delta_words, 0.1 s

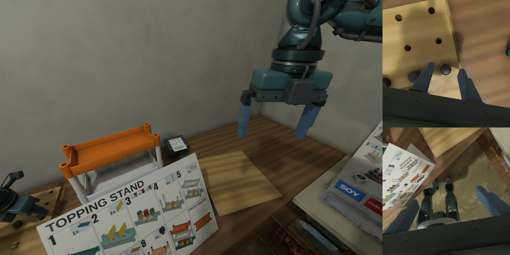R 165 167 263, 0 100 0, 100 0 -1, 110. L -562 545 312, 0 95 30, 100 0 0, 46. Base. Camera 1431, 0 51 86, 100 0 0

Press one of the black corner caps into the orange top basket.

R right 0 L right 1 away 1 B500500500
